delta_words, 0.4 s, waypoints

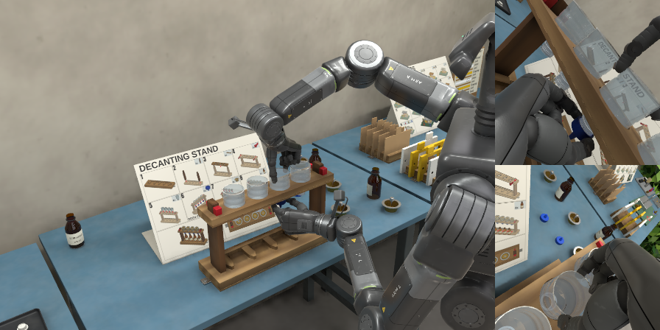R 62 654 1227, 0 100 0, 51 0 86, 32, tips 14 14 124, 15 78 125, 7 44 70, -9 40 62, -21 39 56. L 64 745 1223, -37 2 93, 93 2 37, 14, tips 16 -27 124, 15 -67 125, 6 -45 63, -10 -43 56, -22 -42 51. Base. Camera 910, -2 45 89, 100 4 0

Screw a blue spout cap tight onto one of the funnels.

R near 1 cw 46 close 15t502520497i502479496m500500496r499500496l500501497 L right 0 tipaway 0 close 13t501482495i503519494m500500500r500500500l500500500 B500500500
